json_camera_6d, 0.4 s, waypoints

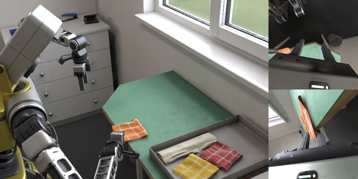R -52 211 1362, 17 -14 98, -2 99 15, 26. L -239 -24 1506, 5 86 50, 7 -50 86, 60. Base. Camera 875, -5 -86 -50
{"right": {"position": [-0.052, 0.211, 1.362], "rotation": [0.985, 0.044, -0.164, -0.019, 0.989, 0.148], "gripper": 0.026}, "left": {"position": [-0.239, -0.024, 1.506], "rotation": [-0.996, 0.008, 0.091, 0.075, -0.505, 0.860], "gripper": 0.060}, "base": [0.000, 0.000, 0.000]}

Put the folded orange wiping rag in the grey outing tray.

{"right": {"position": [-0.052, 0.210, 1.356], "rotation": [0.985, 0.038, -0.168, -0.013, 0.989, 0.150], "gripper": 0.017}, "left": {"position": [-0.239, -0.024, 1.506], "rotation": [-0.996, 0.008, 0.091, 0.075, -0.505, 0.860], "gripper": 0.060}, "base": [0.000, 0.000, 0.000]}
